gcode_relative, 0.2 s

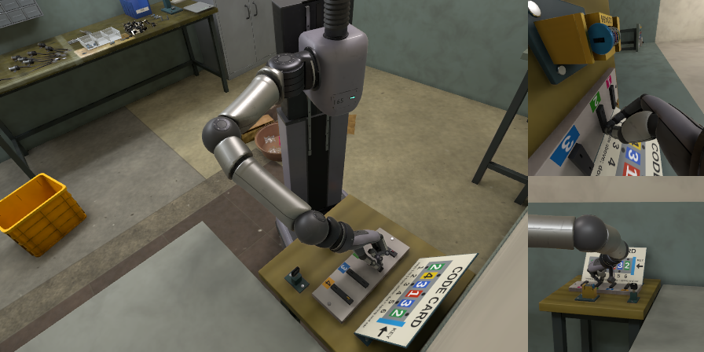R 552 -129 30, 55 27 -79, -31 94 11, 0, tips 12 35 104, 14 45 105, 6 36 59, -8 34 52. Base. Camera 847 -413 695, -70 13 -70, 29 95 -11

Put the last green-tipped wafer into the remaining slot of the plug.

G91 G1 X0.0 Y0.0 Z1.7
M100 (middle) 0.0 0.1 -1.5
M100 (ring) 0.0 1.0 -1.5
